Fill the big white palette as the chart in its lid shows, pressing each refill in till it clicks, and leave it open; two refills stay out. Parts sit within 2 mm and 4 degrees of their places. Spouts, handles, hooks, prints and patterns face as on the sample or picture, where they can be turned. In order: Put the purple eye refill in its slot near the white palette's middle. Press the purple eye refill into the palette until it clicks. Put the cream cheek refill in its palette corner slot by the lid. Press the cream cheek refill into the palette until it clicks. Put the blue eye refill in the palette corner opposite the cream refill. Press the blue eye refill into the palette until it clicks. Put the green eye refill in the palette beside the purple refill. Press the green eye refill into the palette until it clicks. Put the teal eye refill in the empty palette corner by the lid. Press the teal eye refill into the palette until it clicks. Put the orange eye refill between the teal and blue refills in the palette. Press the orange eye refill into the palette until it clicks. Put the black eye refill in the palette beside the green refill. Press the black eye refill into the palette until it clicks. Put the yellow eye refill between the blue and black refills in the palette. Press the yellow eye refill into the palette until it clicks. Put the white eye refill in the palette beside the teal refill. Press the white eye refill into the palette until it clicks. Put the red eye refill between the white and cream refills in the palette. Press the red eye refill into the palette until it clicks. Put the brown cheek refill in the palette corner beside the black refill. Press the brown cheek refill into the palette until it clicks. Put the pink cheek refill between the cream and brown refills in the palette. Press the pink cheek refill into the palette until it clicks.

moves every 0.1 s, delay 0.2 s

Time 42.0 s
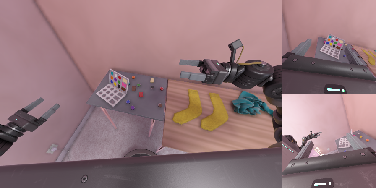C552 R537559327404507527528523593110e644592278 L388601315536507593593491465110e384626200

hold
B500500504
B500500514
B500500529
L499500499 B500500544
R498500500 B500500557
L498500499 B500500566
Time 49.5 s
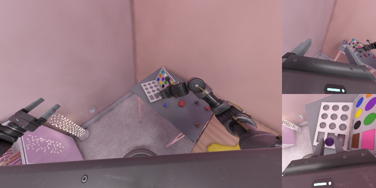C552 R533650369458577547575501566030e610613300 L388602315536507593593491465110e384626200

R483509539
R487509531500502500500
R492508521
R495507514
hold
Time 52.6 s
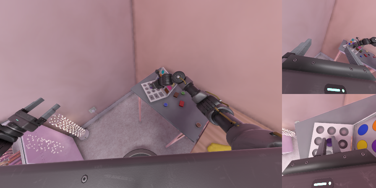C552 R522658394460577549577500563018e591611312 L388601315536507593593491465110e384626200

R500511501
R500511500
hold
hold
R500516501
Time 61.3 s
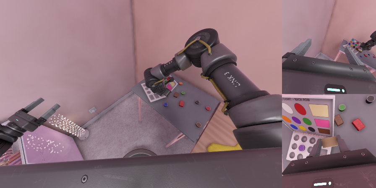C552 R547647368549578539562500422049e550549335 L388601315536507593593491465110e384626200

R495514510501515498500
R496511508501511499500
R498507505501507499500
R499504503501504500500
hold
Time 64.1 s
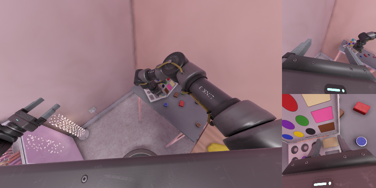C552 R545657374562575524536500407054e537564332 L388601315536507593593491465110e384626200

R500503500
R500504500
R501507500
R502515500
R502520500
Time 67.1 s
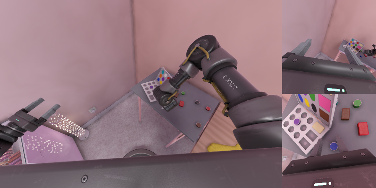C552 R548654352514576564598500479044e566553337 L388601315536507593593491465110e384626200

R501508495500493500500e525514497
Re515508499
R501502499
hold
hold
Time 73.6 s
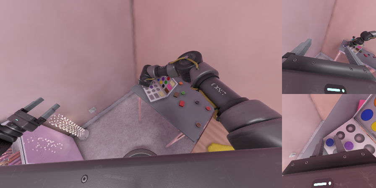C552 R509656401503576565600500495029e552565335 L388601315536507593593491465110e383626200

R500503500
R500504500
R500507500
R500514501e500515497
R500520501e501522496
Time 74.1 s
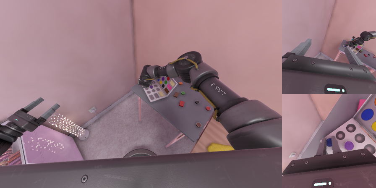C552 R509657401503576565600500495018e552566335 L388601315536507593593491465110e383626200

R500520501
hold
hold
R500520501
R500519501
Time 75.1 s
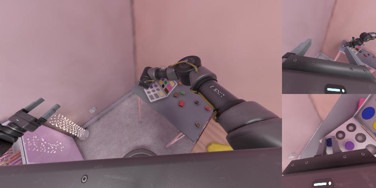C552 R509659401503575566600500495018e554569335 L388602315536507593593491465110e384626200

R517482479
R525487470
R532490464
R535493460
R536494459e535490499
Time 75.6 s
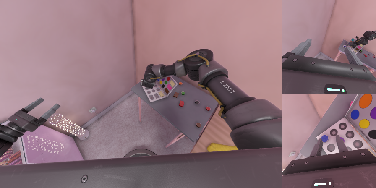C552 R515652393503575566600500495044e563563336 L388601315536507593593491465110e384626200

R536496460e532493497
R538498461500500500500e533495495
R541500463e535497494
R543502465e537499493
R547503470499499499500e544499488
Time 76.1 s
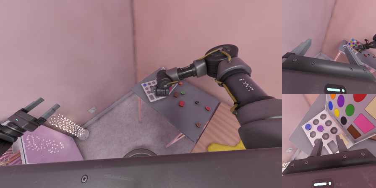C552 R533649373503575566600500495044e582559335 L388601315536507593593491465110e384626200

R549504477e559507480
R551506489499499500500e575513467
R552507500500498500500e577511457
R552506512500497500500e569506453
R548504522501496500500e557507454
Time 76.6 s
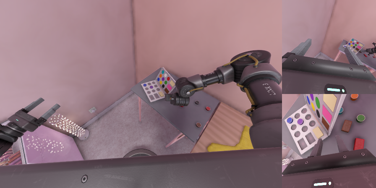C552 R560651360502576565600500497044e616562321 L388601315536507593593491465110e384626200

R544504530501496501500e542507461
R542506532501496500500
R535507530501496500500
R527508525501497500500
R518507518501498501500
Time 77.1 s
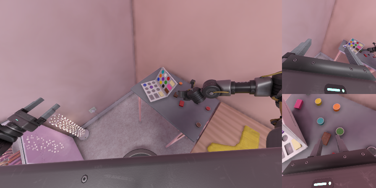C552 R581654370499575566600500502044e634563306 L388601315536507593593491465110e383626200

R511505512
R505503505500499500500
hold
R500500500
hold
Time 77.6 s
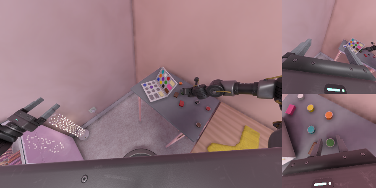C552 R590657379496575566600500506044e636565303 L388601315536507593593491465110e383626200

hold
R500507500
R499514500
R499514499
R500508500
hold
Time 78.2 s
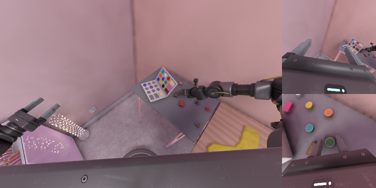C552 R590661379496575566600500506044e635567304 L388601315536507593593491465110e383626200

hold
hold
R500500500500500500476
hold
hold
hold
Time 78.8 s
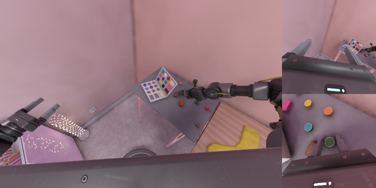C552 R590662379496575566600500506040e635568304 L388601315536507593593491465110e383626200

hold
hold
R500497499
R499492499
R495486496500501500500
R489481491500502500500e501488501
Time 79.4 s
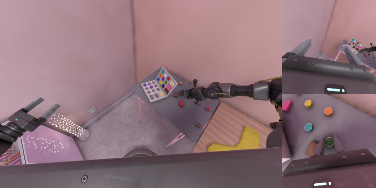C552 R590660378496575566600500506030e635567304 L388601315536507593593491465110e383626200

R480482483500503500500e497489505
R469485474499504500500
R461490469499505500500
R457492469499505500500
R455494473499505500500
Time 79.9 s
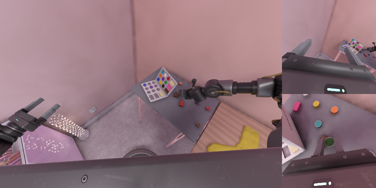C552 R580653370499575566600500501030e634563306 L388601315536507593593491465110e383626200

R452491479499504500500e442496545
R451489490500503499500
R450490504501501499500
R451495517501499499500
R454502527501497500500
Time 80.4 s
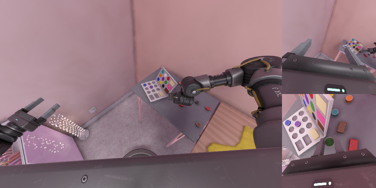C552 R557648360503575566600500495030e612562323 L388601315536507593593491465110e383626200

R459508533500496500500e469505510
R462511536500495500500e474506507
R467512535500494500500e480506505
R473512529500495501500
R481511522500496501500
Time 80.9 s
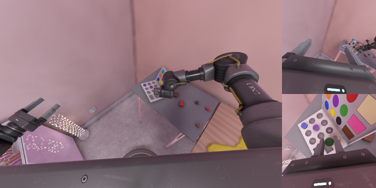C552 R534651375500575566600499501030e590564333 L388601315536507593593491465110e383626200

R488509515
R493506509501498500500
R497502504
hold
hold
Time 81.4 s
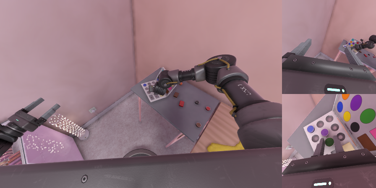C552 R527655384496575566600500506030e584568334 L388601315536507593593491465110e384626200

hold
hold
R500505500
R501509500
R501510500
R500508500
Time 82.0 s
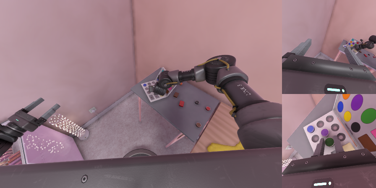C552 R527657384496575566600500506030e584569334 L388601315536507593593491465110e384626200

R500507500
R500506500499500500510
R500504500499500500505
hold
hold
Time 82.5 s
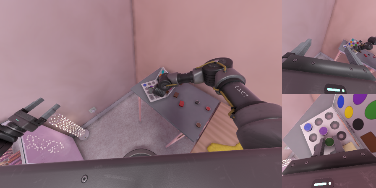C552 R527660384496575566600500506040e583571333 L388601315536507593593491465110e384626200

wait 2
R501500500
R501495500500500500500
R501489500
R500488500
R500492500500500500483
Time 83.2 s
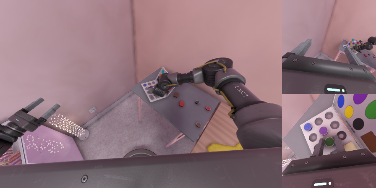C552 R527659384496575566600500506035e584570333 L388601315536507593593491465110e384626200

hold
R500501501
R500503500
R500503500
R499504500
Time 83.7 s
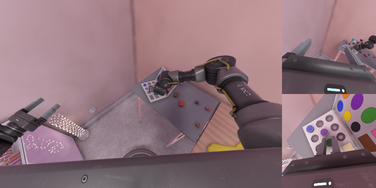C552 R527657384496575566600500506018e584569333 L388601315536507593593491465110e384626200

R499507500
R500514500
R501519501
R501521501
hold
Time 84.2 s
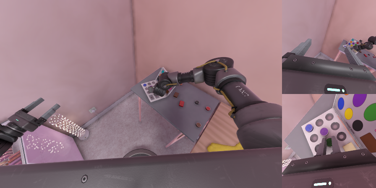C552 R527659384496575566600500506018e583571334 L388601315536507593593491465110e384626200

hold
hold
R501511501
R501501500e499495501
R501495498e501490502
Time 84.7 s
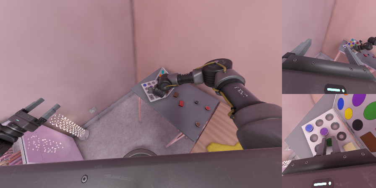C552 R527659386496573568600500506018e583572335 L388601315536507593593491465110e384626201

R502489495499499500526
R505484485501498500500
R510484474503496500500
R516491464504494501500
R522497458504492501500
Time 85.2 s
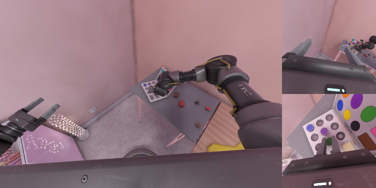C552 R528655381495575567600500507020e586567333 L388601315536507593593491465110e384626200

R528501459504491501500
R534502464504490501500e566511467
R540503474503490501500e576519453
R546502484503489501500e576522442
R549500495504488501500e567515439
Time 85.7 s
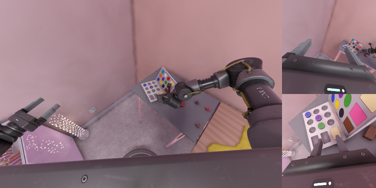C552 R542654361484569570597500523044e616570320 L388601315536507593593491465110e384626200

R551499503504488501500e554504444
R551499512503488501500e541490455
R549500519502488501500e528485468
R541500530502488501500e514486485
R528500540501489501500
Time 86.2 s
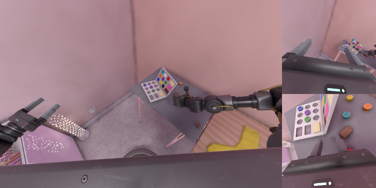C552 R564654360470566569592500540044e639572298 L388601315536507593593491465110e384626200

R512500549501491501500
R498502553500493500500
R489504548500496500500
R487505539500498500500
R490506527500499500500
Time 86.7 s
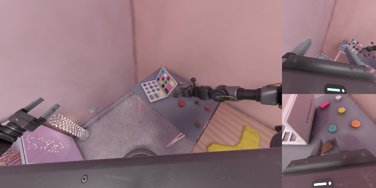C552 R576654381457564564583500556044e638569300 L388601315536507593593491465110e383626200

R492505518
R495504509
R498502503
hold
hold
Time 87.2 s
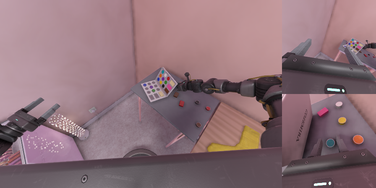C552 R571657394456564563582500558044e628572309 L388601315536507593593491465110e383626200

hold
hold
R500508500500499500500
R500514500
R500514499e495506502
R500508500e495502504
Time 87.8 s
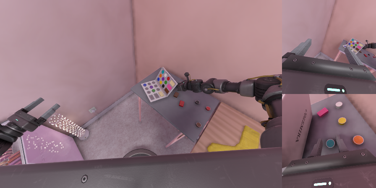C552 R571657395456564563582500558044e628573310 L388601315536507593593491465110e384626200

Re498501501
hold
hold
R500500500500500500476
R500500500
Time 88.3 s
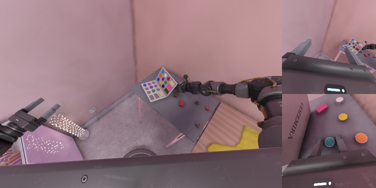C552 R571662394455564562581500558044e626575311 L388602315536507593593491465110e384626200

hold
hold
hold
hold
R500499500
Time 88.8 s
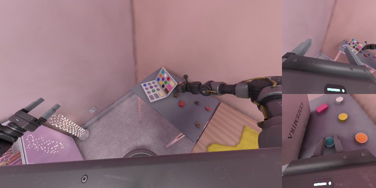C552 R571662394455564562581500558030e626575311 L388602315536507593593491465110e384626200

R500494500
R502488501
R505479505500501500500
R509473509
R516464517500502500500
R522460522500503500500
